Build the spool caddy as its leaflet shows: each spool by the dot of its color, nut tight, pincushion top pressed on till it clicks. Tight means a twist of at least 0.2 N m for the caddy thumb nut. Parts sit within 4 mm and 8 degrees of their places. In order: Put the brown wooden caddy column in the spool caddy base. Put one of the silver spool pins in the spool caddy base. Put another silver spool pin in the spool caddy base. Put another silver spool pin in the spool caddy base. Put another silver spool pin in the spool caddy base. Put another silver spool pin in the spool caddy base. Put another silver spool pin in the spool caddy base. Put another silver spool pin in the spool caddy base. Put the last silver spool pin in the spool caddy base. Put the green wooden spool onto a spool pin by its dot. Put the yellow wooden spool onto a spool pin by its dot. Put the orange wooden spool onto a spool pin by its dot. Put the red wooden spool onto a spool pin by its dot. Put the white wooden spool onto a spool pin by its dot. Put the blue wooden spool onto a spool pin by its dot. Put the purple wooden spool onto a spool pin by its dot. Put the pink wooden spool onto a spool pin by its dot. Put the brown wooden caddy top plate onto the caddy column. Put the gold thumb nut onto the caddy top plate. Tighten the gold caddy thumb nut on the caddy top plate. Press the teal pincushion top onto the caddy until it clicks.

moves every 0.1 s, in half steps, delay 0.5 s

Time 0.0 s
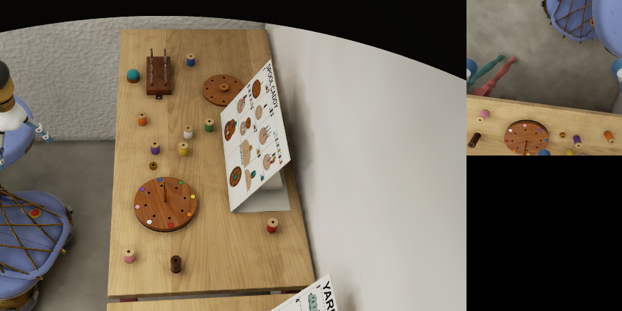C551 R376801497499600500528500596142t500418647i571541647m429541647e319719550

hold
B502500502
B508500507
B516500515
B525500522
B532500528
B537501534
B542501539
B545501541
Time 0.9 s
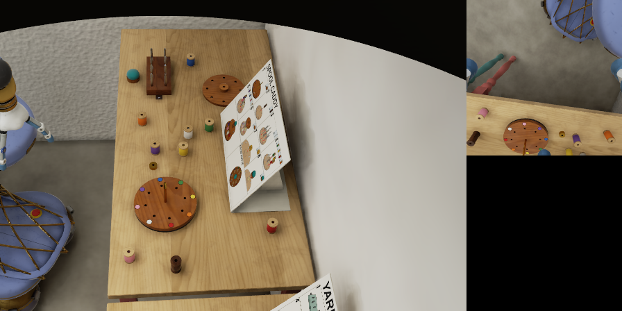C551 R378801497500600500526500596142t500418647i571541647m429541647e320719550

B547501543
B547501543
B546501541
B543501539
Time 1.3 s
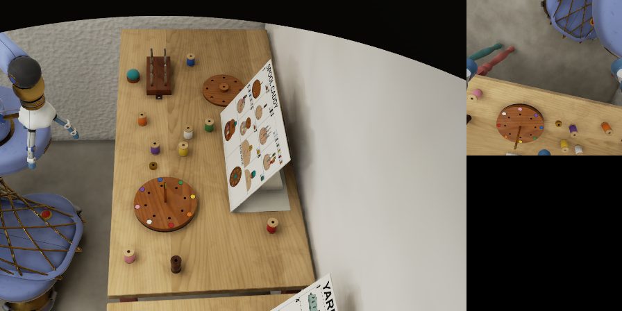C551 R397801500499600500518500598142t500418647i571541647m429541647e332719548

B537501534
B532501529
B525500522
B517500515
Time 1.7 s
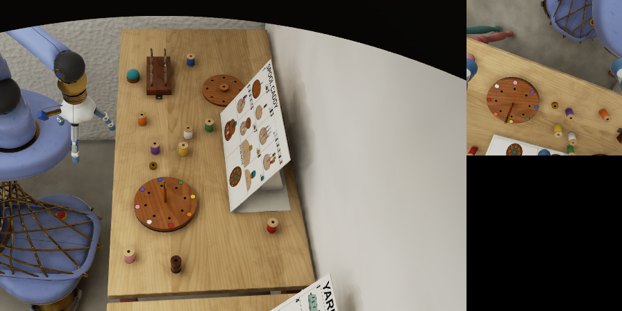C551 R421801507499600500505500600142t500418647i571541647m429541647e351719546

B508500508
hold
hold
hold
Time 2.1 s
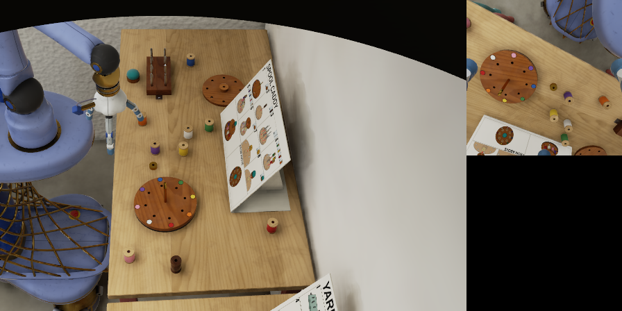C551 R439801515499600500496500600142t500418647i571541647m429541647e367719547

hold
hold
R504506491t500504500i497498500m503498500
R510514484t500509500i492495500m508495500
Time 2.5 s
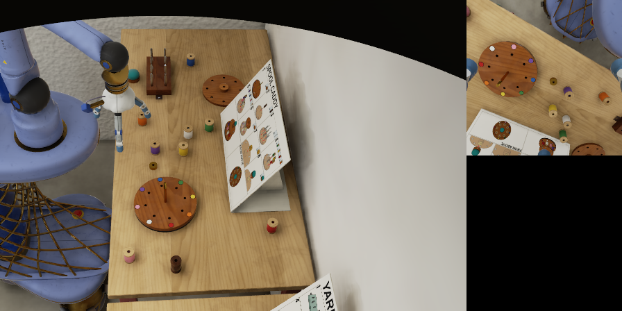C551 R443801517499600500494500600142t500418647i571541647m429541647e371719548

R516522474500502500500t500512500i490494500m510494500
R520528465500504500500t500510500i491495500m509495500
R525534456500506500500t500507500i491495500m509495500
R528538450499508498500t500505500i491495500m509495500
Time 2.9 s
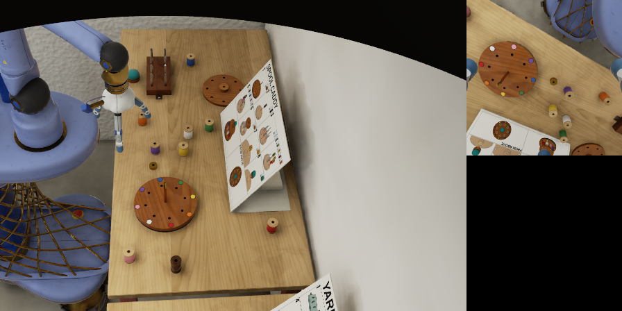C551 R443801517499600500494500600142t500418647i571541647m429541647e371719548

R531540446499510498500t500505500i491495500m509495500
R531542446499510498500t500506500i491495500m509495500
R532542448497510499500t500507500i491495500m509495500
R530542449497512499500t500508500i491495500m509495500
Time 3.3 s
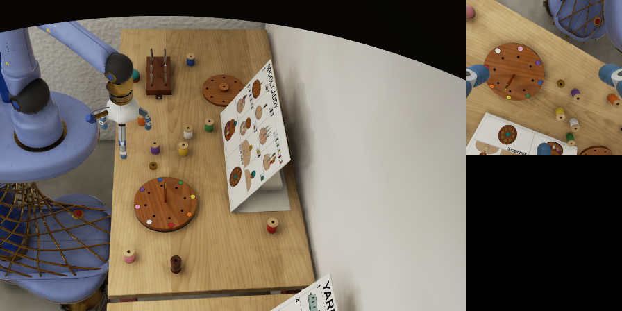C551 R447807510499600500496500600121t500432647i559534647m441534647e376719544

R529542447499512498500t500508500i490494500m510494500
R529542447499512498500t500508500i490494500m510494500
R531542446499512498500t500508500i490494500m510494500
R532542448499512498500t500508500i489494500m511494500
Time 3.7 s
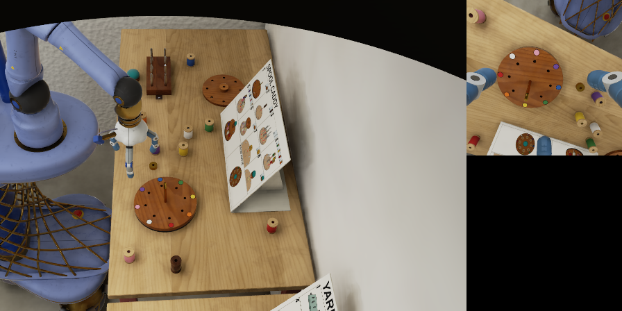C551 R452814500499600501501499600102t500437647i550529647m450529647e387720536

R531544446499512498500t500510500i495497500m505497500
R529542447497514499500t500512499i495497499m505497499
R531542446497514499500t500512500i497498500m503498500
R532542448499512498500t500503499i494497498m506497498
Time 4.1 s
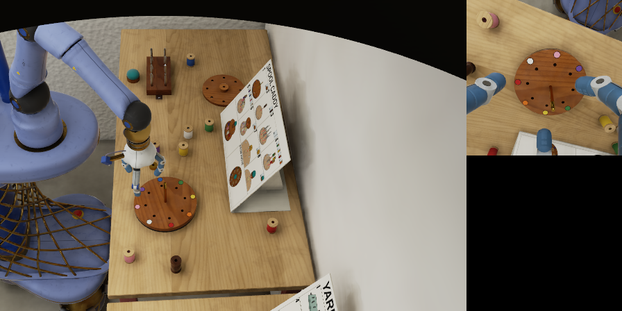C551 R458823489499600501510500599079t500447647i539522647m461522647e398723527

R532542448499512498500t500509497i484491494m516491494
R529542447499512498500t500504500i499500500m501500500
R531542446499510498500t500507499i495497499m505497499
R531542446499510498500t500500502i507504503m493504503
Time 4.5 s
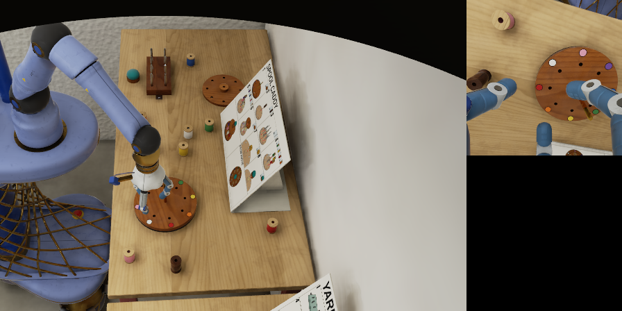C551 R465832478499600500519500598057t500459647i530517647m470517647e408730519

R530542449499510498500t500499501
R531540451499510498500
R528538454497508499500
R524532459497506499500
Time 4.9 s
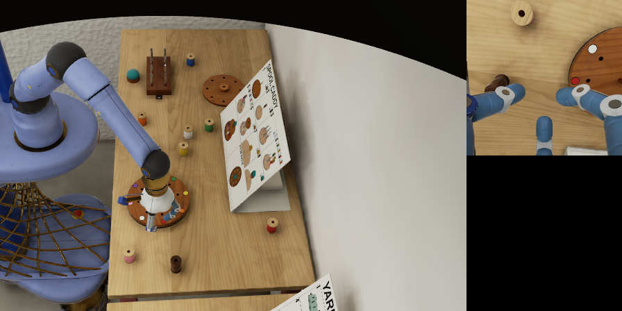C551 R472843465499600501529500596037t500469646i521512645m479512645e417738510

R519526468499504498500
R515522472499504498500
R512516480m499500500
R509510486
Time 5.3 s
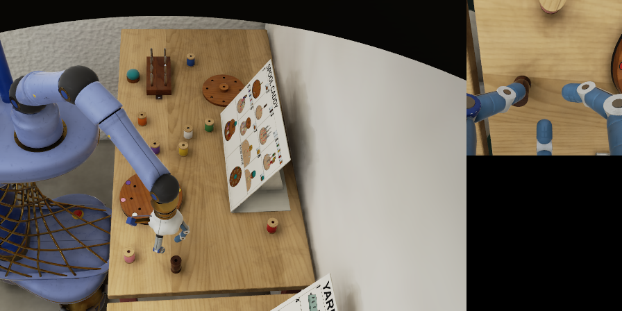C551 R479851454500600501535499594044t500469647i526515646m474515646e424749502

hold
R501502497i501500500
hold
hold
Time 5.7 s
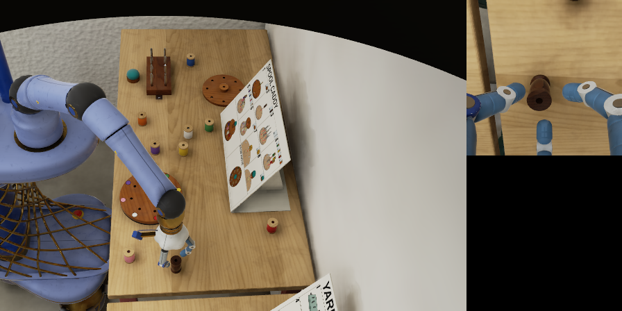C551 R482857447500600500538500592045t500469647i526515647m474515647e428758496

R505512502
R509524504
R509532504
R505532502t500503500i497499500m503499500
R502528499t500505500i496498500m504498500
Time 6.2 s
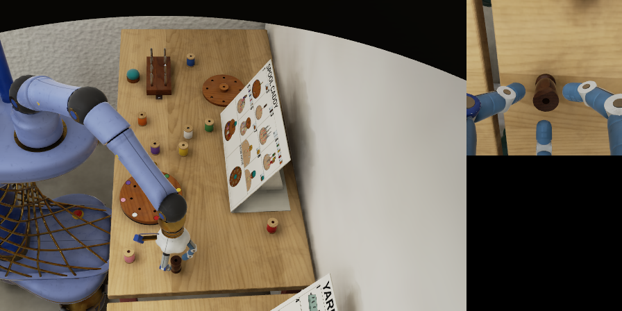C551 R483858446500600500538500592046t500469647i527515647m473515647e429760495

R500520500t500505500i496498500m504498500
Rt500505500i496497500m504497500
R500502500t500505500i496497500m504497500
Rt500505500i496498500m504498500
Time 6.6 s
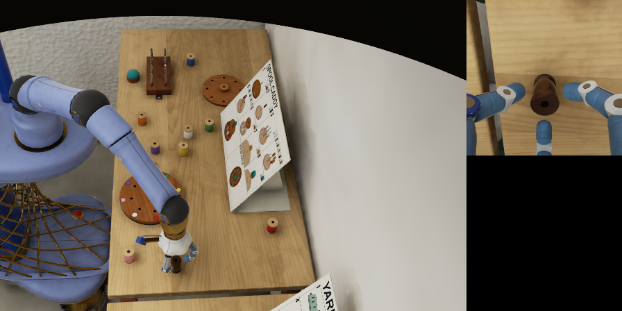C551 R485862446500600500538500592046t500469647i527515647m473515647e431763495

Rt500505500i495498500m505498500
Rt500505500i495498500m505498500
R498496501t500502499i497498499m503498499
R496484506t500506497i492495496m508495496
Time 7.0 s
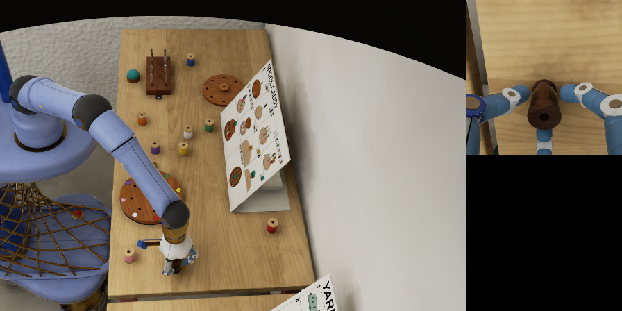C551 R485867446500600500538500592036t500475647i523513647m477513647e432765494

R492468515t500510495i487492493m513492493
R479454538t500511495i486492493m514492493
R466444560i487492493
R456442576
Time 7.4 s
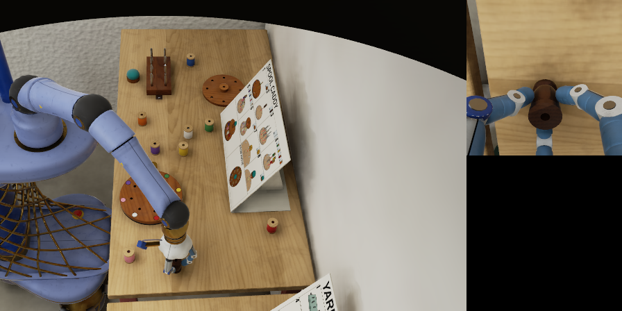C551 R485867446500600500538500592028t500479647i520511647m481511647e432765494

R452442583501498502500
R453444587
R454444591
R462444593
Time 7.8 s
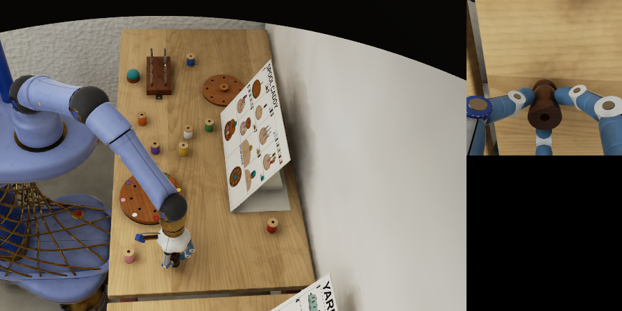C551 R483861450501600500538500592025t500480646i518511646m481510646e429758497

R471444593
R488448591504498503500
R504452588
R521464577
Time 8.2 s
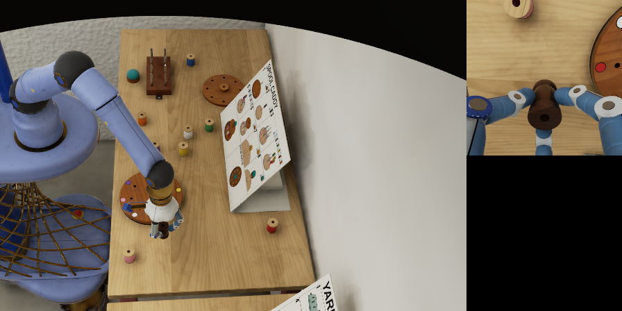C551 R473849467501600499538501593025t500480646i518510646m481510646e420741509

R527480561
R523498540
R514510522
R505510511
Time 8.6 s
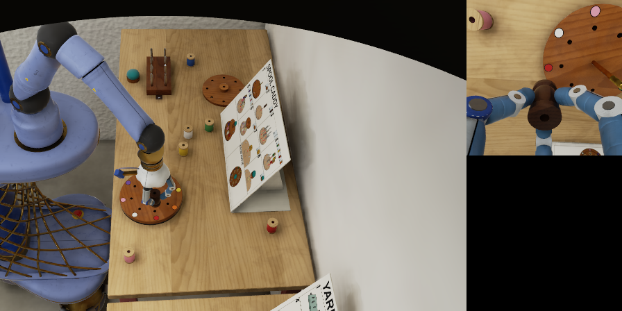C551 R468839484501600499537501593025t500480646i518510646m481510646e410729522

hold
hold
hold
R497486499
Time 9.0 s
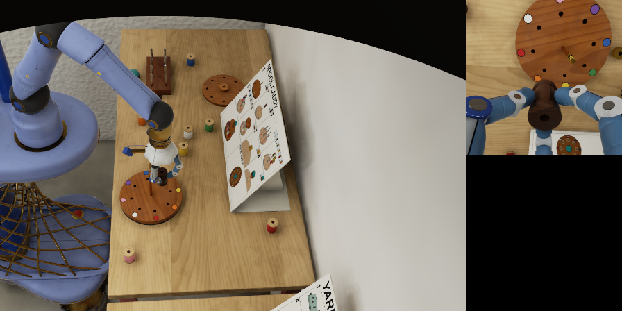C551 R472833499500600500537500593025t500480646i518510646m481510646e409728527

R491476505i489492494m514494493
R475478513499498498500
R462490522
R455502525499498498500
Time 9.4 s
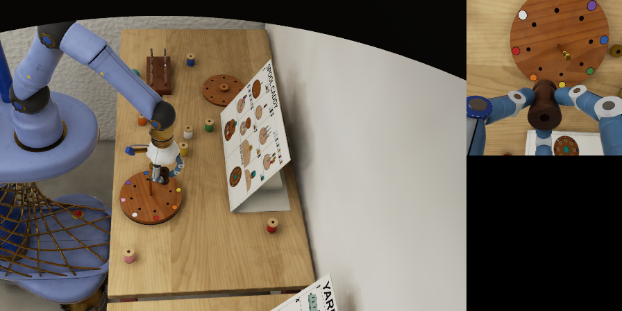C551 R473834501500600500537500593025t500480646i518510646m481510646e410728527

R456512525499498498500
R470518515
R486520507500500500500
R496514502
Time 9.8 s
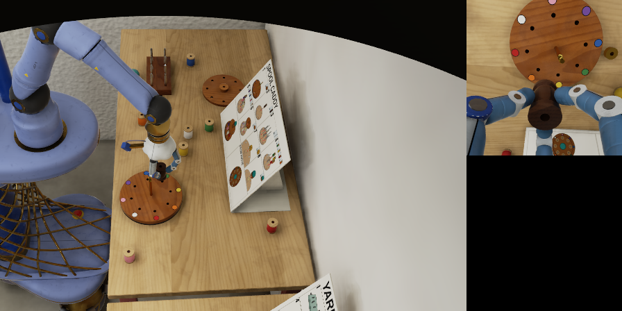C551 R470831502501600500536500593025t500480646i519510646m482511646e406726529

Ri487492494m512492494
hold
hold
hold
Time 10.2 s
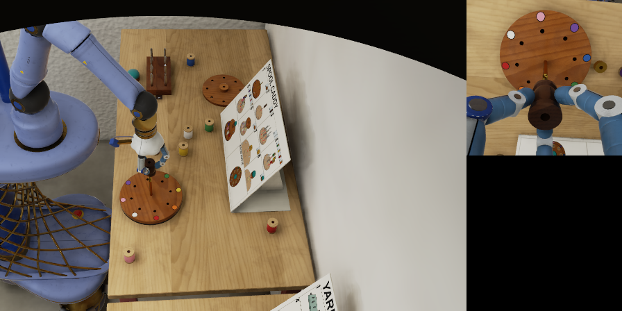C551 R462833507502600499535500594025t500480646i519510646m482511646e400723532

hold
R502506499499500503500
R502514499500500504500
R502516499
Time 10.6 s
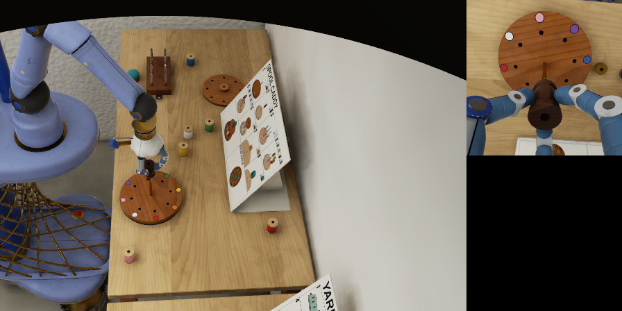C551 R462835507502600499535500594025t500480646i519510646m482510646e400723532

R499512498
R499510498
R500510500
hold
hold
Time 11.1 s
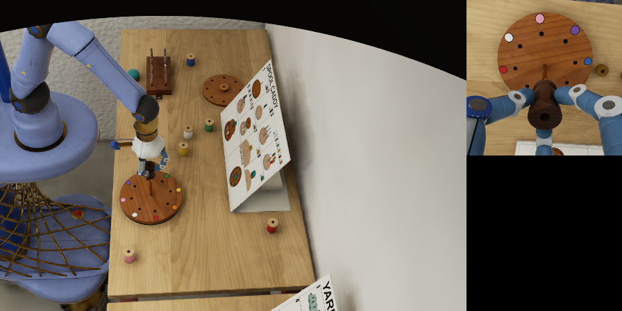C551 R462837507500600499535501594025t500480646i519510646m482510646e402724531

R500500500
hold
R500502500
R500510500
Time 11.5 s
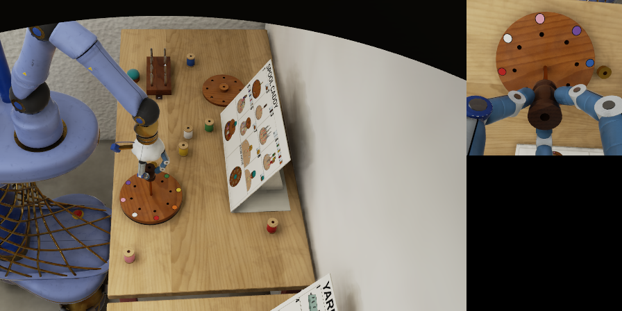C551 R462839507500600499535501594025t500480646i519510646m482510646e404725531

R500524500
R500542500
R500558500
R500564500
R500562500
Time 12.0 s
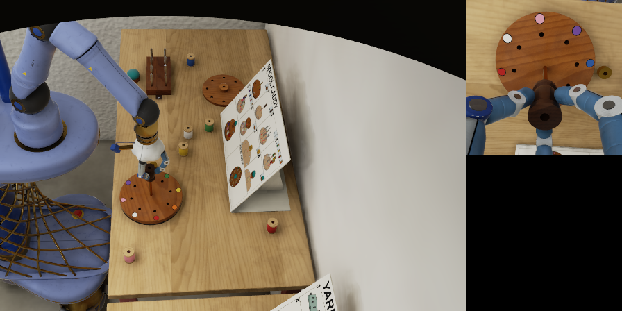C551 R462839507500600499535501594025t500480646i519510646m482510646e404725530

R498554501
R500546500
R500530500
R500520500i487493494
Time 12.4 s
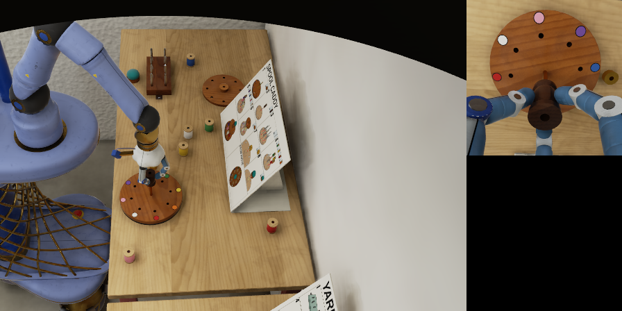C551 R462846507500600499535501594025t500480646i519510646m482510646e409727528

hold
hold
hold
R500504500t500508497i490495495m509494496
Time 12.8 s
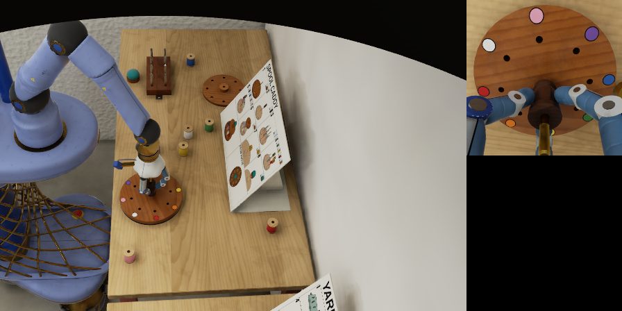C551 R462859507500600499535501594025t500480646i519510646m482510646e416732525

R500506500t500503499i496498499m503498499
Rt500499500i501500500m499500500
Rt500499500i501501500m499501500
Rt500498500i502501500m499501500
Rt500498500i502501500m498501500
Rt500494500i504503500m496502500
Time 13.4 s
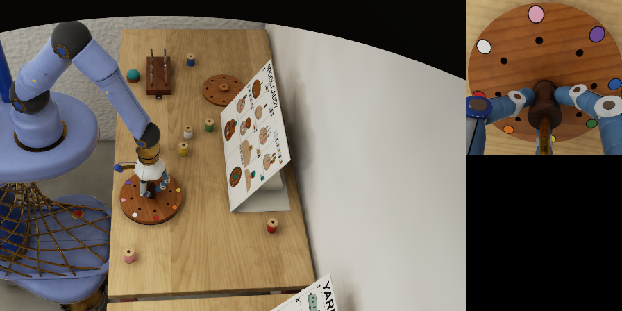C551 R462862507500600499535501594025t500480646i519510646m482510646e418733524

R500496500m496502500
R500480500
R498458501
R497432504500498500500m499501500
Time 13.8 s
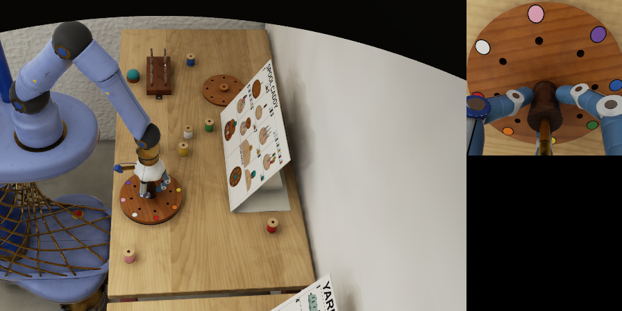C551 R462863507500600499535501594029t500478647i521511646m480511646e418734524

R495416512t500503500i498499500m502499500
R488420524500496500500t500505500i493496500m505497500
R480432540500494500500t500505500i491495500m506497500
R470454560501492502500t500505500i496498500m504498500
